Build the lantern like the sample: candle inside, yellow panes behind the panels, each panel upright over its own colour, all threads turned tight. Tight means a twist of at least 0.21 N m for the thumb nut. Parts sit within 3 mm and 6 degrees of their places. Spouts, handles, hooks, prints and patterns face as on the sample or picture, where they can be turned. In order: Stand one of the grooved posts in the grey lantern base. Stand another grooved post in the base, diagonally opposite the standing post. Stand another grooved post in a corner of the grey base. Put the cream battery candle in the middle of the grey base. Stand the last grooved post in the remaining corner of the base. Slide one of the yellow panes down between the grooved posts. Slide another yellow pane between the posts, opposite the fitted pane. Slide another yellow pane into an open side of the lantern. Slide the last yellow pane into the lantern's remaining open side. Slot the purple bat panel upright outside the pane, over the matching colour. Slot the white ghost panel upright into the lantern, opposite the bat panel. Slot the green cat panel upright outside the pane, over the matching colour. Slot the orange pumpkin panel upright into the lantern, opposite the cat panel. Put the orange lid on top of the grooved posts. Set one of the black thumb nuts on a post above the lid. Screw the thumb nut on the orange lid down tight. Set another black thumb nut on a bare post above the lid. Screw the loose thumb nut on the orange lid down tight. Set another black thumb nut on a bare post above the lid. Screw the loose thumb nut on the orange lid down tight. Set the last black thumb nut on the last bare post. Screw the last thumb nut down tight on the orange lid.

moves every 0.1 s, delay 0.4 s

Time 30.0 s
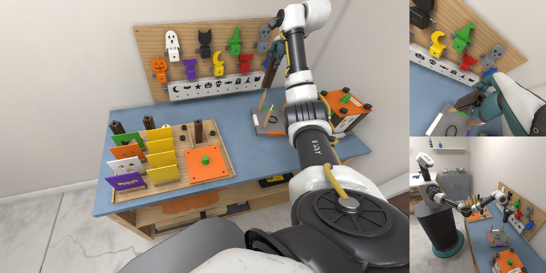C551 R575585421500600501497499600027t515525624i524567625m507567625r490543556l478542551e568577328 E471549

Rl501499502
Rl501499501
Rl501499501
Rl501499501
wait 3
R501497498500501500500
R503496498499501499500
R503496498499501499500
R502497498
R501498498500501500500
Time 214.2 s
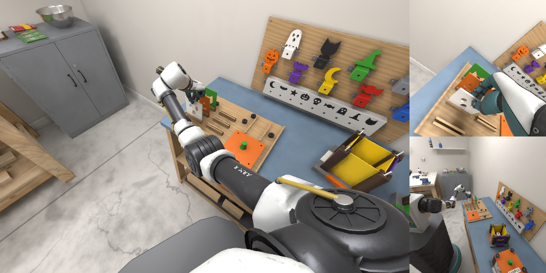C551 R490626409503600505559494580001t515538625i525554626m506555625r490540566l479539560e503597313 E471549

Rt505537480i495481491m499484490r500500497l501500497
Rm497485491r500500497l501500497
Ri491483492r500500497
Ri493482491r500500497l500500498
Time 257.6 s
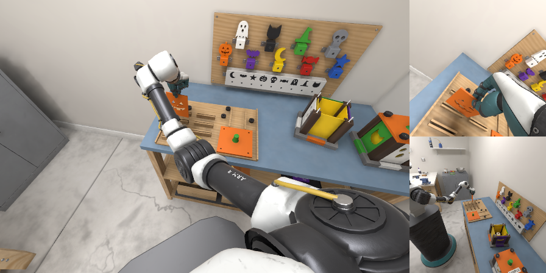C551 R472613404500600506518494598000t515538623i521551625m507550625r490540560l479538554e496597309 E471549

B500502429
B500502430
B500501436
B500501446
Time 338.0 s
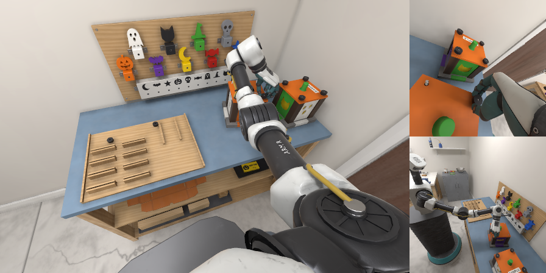C551 R570615407500600500599499484017t512530623i524559625m507566626r490543556l478542551e539582331 E471549

R501496497500477500500t499496500i500503500m500504500
R501489497500484500500t501488500i500513500m500510499r500498502l500499502
R501481498501493501500i500516499r500499504l500499503
R500473500t502493501i499512500m499505500r500497505l501498505
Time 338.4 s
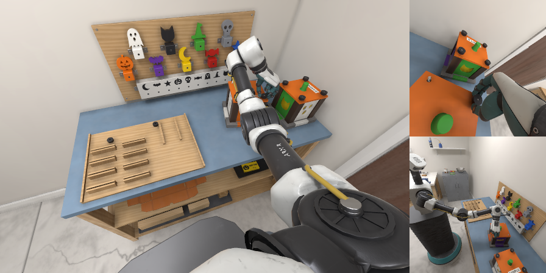C551 R570615406500600500600500498021t512529623i524562625m507568626r490543556l478542551e542588328 E471549

R500469500500499500500t502497501i499504500r500499506l500499503
R500471499m500499500
R500478498i500499500r500501503l500500502
R501487498i500499500r500500502
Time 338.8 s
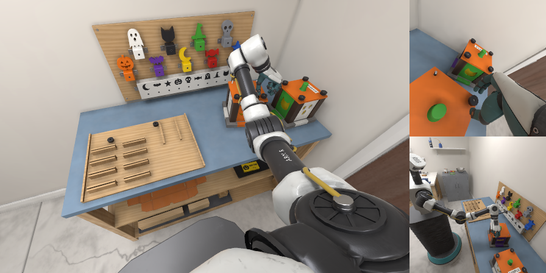C551 R570609406500600500599500513044t513518624i524577625m507577625r490541560l478541554e544589328 E471549

Rr500500502
R500498498l500500501
hold
B500500501
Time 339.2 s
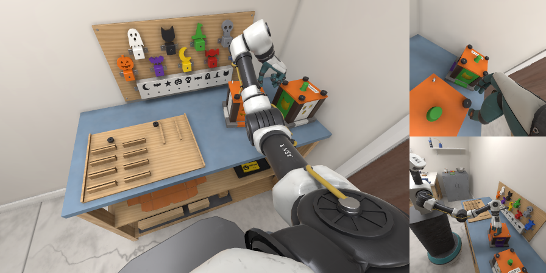C551 R570600407500600500599500513045t514517625i523577625m507577626r490541565l478540557e544585330 E471549

Rl501499501 B502499509
B505498525
B508497542
Rl500500501 B510496555
B512495563
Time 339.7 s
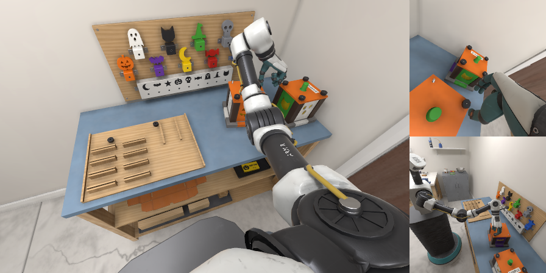C551 R570600407500600500599500513045t514517625i523576625m507577626r490541566l478540558e544585330 E471549

B512495567
B512495566
B511496557
B508497544
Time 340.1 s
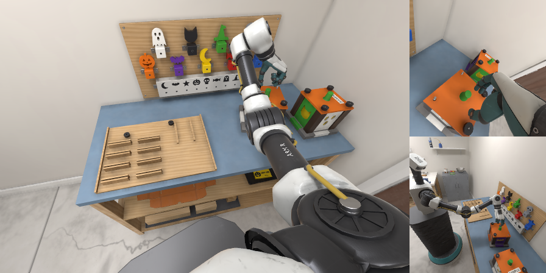C551 R570600407500600500599500513045t514517625i523576625m507577626r490541566l479539560e543585330 E471549

B505498528
hold
hold
hold
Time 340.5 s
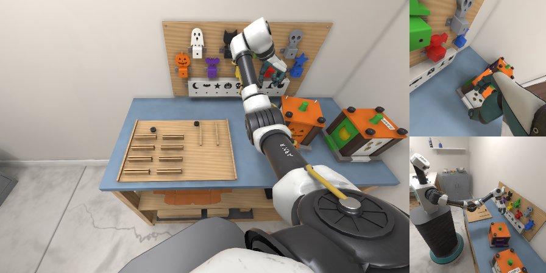C551 R570600406500600499599500513045t514517625i523576625m507577626r490541566l479539560e544585329 E471549

hold
hold
hold
hold
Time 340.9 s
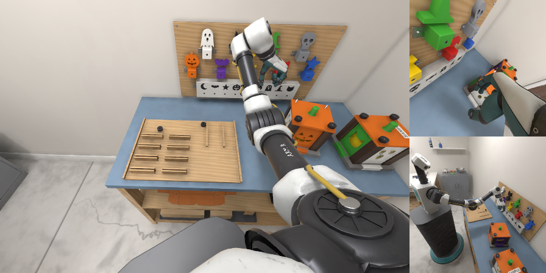C551 R571600406500600500599500513045t514517625i523576625m507577626r490541566l479539560e544585330 E471549

hold
R500496498
R499487498
R495479498500498500500
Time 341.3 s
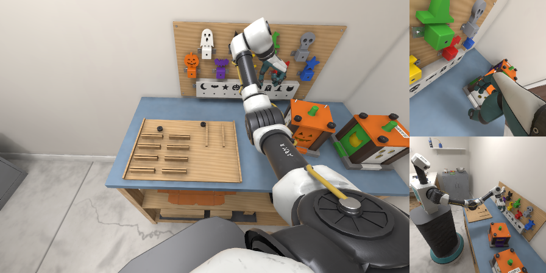C551 R570600406500600500599500513045t514517625i523576625m507577626r490541566l479539560e544585330 E471549

R485483496500491500500
R475494494500485500500
R468504493500482500500
R467508494500481500500
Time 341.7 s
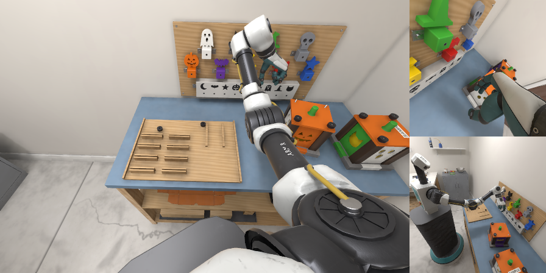C551 R570596406500600500599500514045t514517625i523576625m507577626r490541566l479539560e543583331 E471549

R466510494500480500500
R466510494500481500500
R467511494500481500500
R467511494500481500500
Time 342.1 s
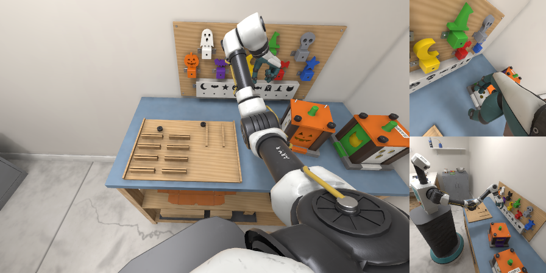C551 R558596405500600500593500538045t514517625i523576625m507577626r490541566l479539560e540591327 E471549

R466511494500480501500
R466510494500480501500
R466511494500480500500
R467511494500481500500
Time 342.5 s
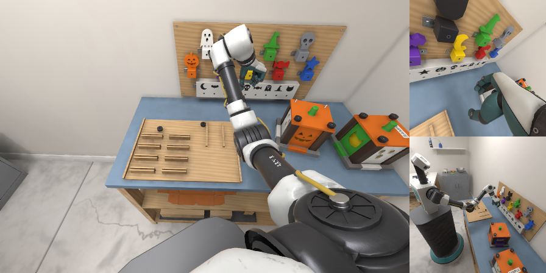C551 R544602403501600500579500562045t514517625i523576625m507577626r490541566l479539560e536599322 E471549

R466511494500481500500
R466510494501481500500
R467511494501481501500
R467510494500480501500
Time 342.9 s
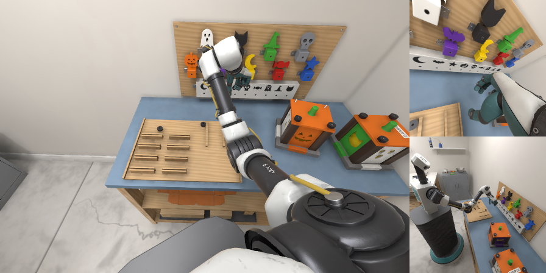C551 R530607401500600499558500581045t514517625i523576625m507577626r490541566l479539560e531605317 E471549

R467510494500480500500
R467511493500481500500
R466511493500481500500
R466511494500480501500
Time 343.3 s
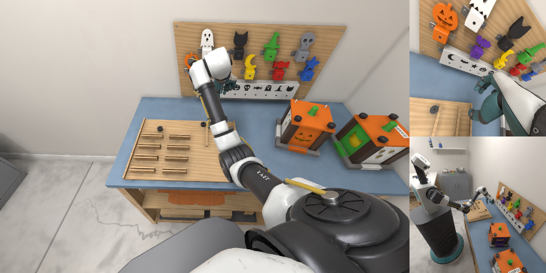C551 R516612399500600500533500594045t514517625i523576625m507577626r490541566l479539560e526609313 E471549

R466511494500480501500
R467511494500481500500
R467510494500481500500
R467510494501481500500
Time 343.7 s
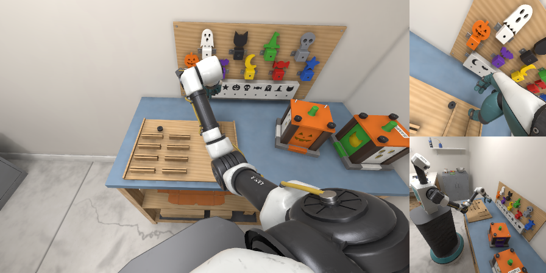C551 R503617397500600500505500600045t514517625i523576625m507577626r490541566l479539560e520611308 E471549

R466510494501480501500
R467511494500481501500
R466511494500481500500
R466511494500480500500
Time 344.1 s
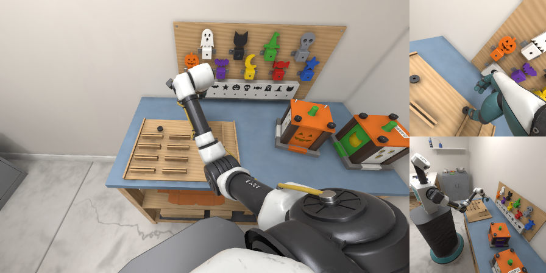C551 R489622395500600500477500597045t514517625i523576625m507577626r490541566l479539560e515612305 E471549

R466511494500480501500
R468510494500481501500
R467510494500481500500
R467510494501481500500
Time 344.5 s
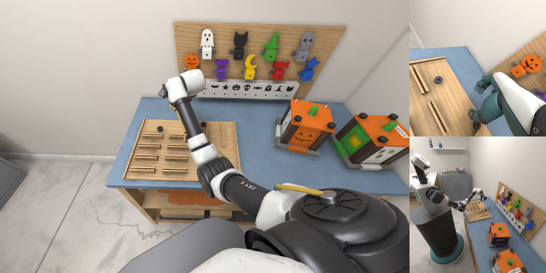C551 R475628393500600500450501587045t514517625i523576625m507577626r490541566l479539560e510611304 E471549

R466510494501481501500
R468512494500481501500
R472517495500484500500
R479521496500488500500
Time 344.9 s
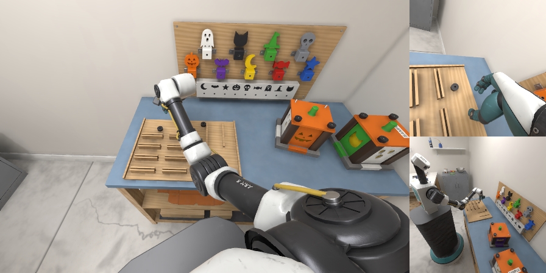C551 R461633391500600500428500570045t514517625i523576625m507577626r490541566l479539560e505608305 E471549

R487520496500493500500
R495516498501497500500
R499511498
R500508498
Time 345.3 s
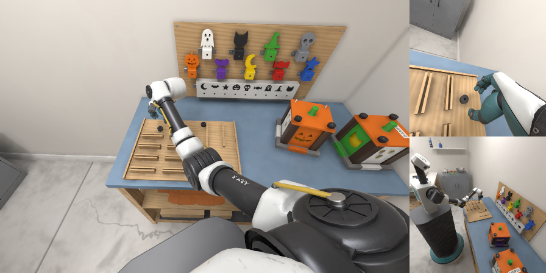C551 R449641389500600499414501551045t514517625i523576625m507577626r490541566l479539560e501603307 E471549

R500504499500500501500
R500502499
R500500499500500500500
R500499499
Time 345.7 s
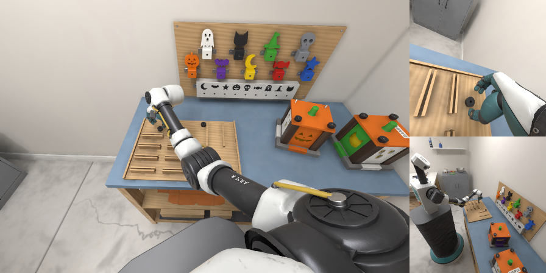C551 R448647389500600500413500549045t514517625i523576625m507577626r490541566l479539560e501603307 E471549

hold
hold
hold
R500504499t501506500i500495500m500494500
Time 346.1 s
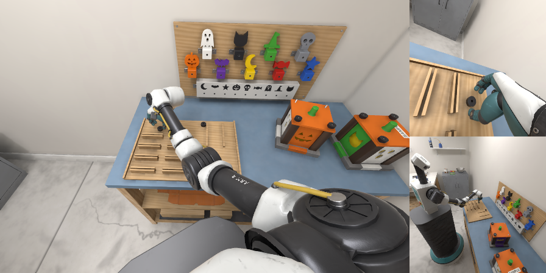C551 R448648389500600500413500549045t514517625i523576625m507577626r490541566l479539560e501603307 E471549

R500510499
R500513499i500496500m500494500
R500511499501500500500t500504500i500496500m500494500
Rt500504500i500496500m500494500
Rt500504500i500496500m500494500
R499498499t500505500i500496500m500494500
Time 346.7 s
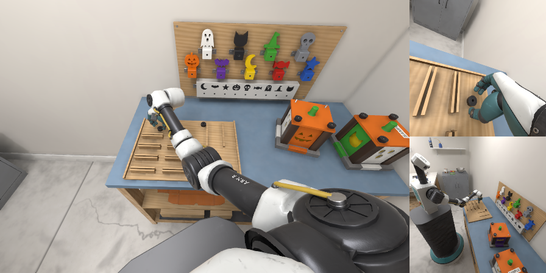C551 R448651389500600500413500549035t515522625i523572625m507571626r490541566l479539560e501603307 E471549

Rt500505500i500496500m500494500
Rt500500499i500496500m500499499
Rt499500499i500496500
R500499498t500503499i500501500m500498499
